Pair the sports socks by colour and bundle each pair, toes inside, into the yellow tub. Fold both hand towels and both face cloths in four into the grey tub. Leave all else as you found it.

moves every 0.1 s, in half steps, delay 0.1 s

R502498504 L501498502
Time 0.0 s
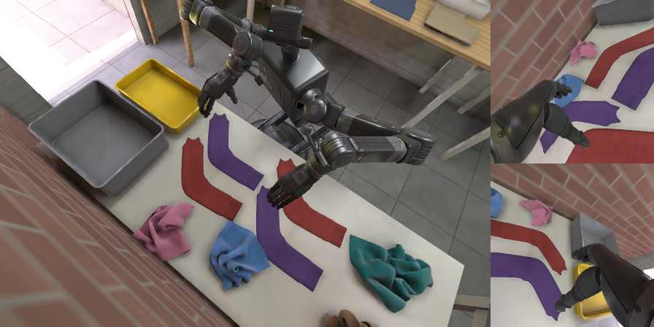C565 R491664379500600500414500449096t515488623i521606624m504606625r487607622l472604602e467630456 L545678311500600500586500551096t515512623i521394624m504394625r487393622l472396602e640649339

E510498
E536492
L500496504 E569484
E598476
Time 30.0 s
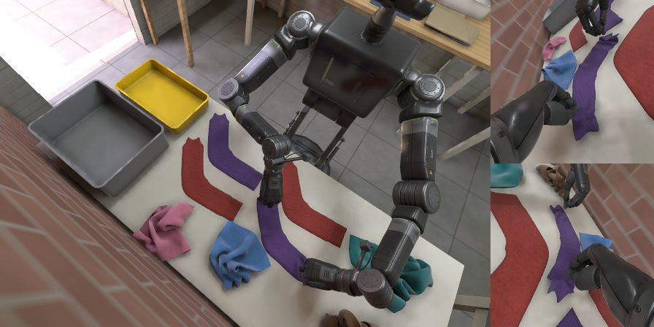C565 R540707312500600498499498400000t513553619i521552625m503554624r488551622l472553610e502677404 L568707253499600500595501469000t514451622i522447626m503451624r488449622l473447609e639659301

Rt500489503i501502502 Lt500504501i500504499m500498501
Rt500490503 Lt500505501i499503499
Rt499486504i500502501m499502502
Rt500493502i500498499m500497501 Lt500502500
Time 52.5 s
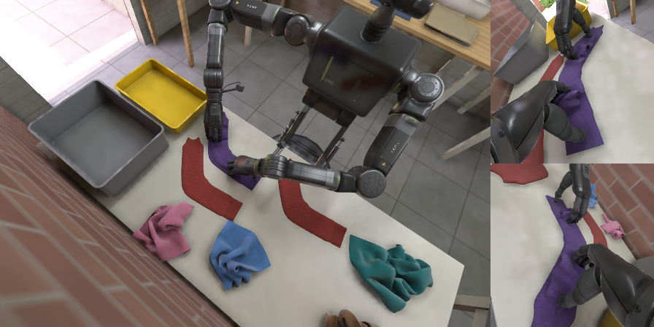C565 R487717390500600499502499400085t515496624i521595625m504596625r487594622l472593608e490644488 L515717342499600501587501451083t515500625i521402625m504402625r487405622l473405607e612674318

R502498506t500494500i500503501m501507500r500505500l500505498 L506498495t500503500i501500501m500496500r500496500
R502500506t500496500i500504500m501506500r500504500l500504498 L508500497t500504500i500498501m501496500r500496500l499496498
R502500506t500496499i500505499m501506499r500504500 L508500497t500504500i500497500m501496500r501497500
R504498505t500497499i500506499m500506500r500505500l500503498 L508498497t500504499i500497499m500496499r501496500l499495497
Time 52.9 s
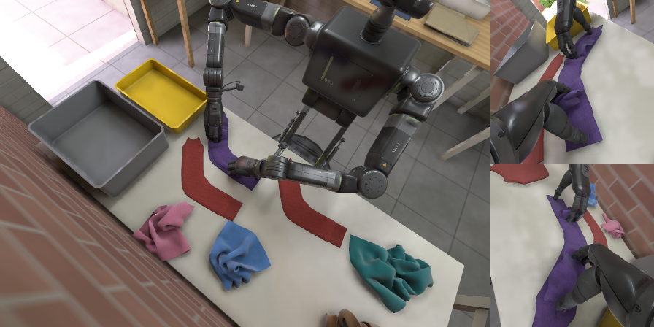C565 R487718391500600499502499400096t515489623i521599626m504604625r487599622l472600605e490643488 L516717341499600501587501451092t515505625i521399626m504398625r487400622l473403606e613675317

R504498505i500506499 L506498498t500503499i500497499m500496500l500495498
R502498506i500504499r500503500 L506498498t500504499i500496498r500496500l500495497
Rt501500500m500502499r500503500l499506497 L508500497i500494497m500499500r500496500l499495497
R501498504t500501501i500501500m500501500 L508498497
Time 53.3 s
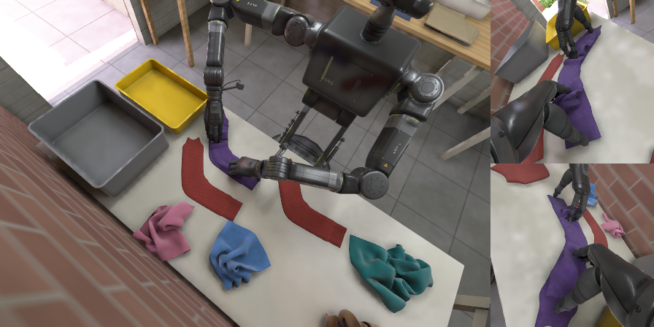C565 R487718392500600498502498400096t515486622i521606624m504610625r487604622l473599605e491641489 L517717341499600501587501451096t515510624i521397625m504393625r488396622l472398603e614675317

Rm500499500 Li500494498m500501500l500499500
Ri500499500
R503498500m500497500 Li500497499
Li500501501
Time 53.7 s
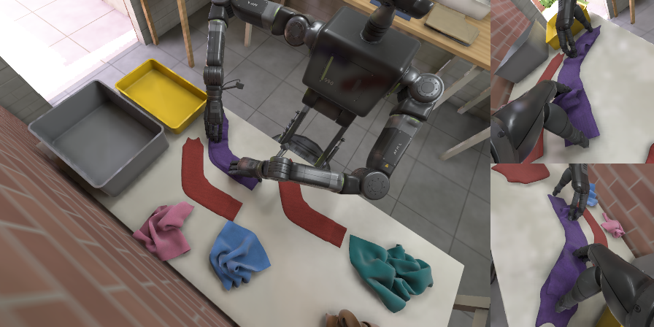C565 R487718393500600499502499400096t515487623i521606624m504610625r487607622l472605602e491641489 L518717341499600501587501451096t515512623i521392623m504393625r488393622l472395602e615675316

Rm499497501 Li500503501
hold
Rm500497501 L504500499
R504498499 L505500496m499501501
hold
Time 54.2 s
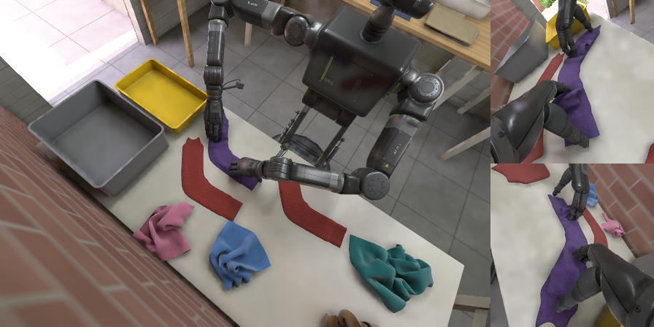C565 R487718393500600498502498400096t515487623i521606624m504607625r487607622l472605602e491641490 L518717340499600501587501451096t515512623i521394624m504393625r488393622l472396602e615675316

Rm500498500
Rm500498500
R502500499 L503500500m500501500
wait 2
R503498500
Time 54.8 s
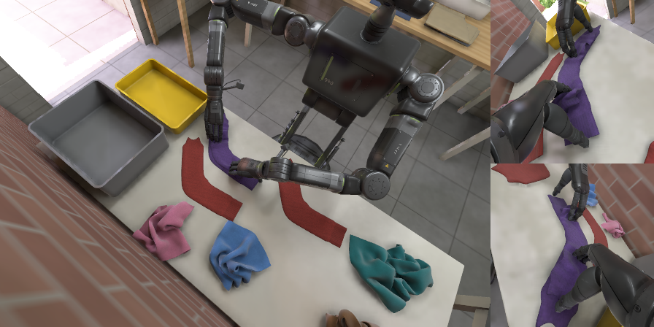C565 R487718393500600498502498400096t515487623i521606624m504606625r487607622l472605602e491641489 L518718340499600501587501451096t515512623i521394624m504393625r488393622l472396602e615675316

Rm500499501 Lm501501500
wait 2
L504484499t500498501i500503501m500503500r500503500l500501501
Rm500499500 L506472498t500495501i500508502m500502500r500508500l500505503
L505464496t500499500i500504501m500502500r500502500l500501501
L505464496t500495501i500504501m500502500r500504500l500503502
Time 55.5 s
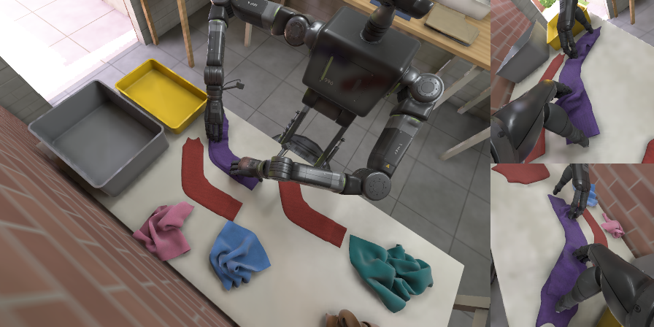C565 R487718393500600498502498400096t515487623i521606624m504606626r487607622l472605602e491641489 L519715340499600501587501451096t515510624i521397625m504396625r488397622l472398603e616674315

L505462496t501486503i500507501m500505500r500505500l500504502
L506464498t500495501i500504500r500504500l500503502
L506464498m500505500r500502500
L506464498i500501499m500505500r500503500l500502501
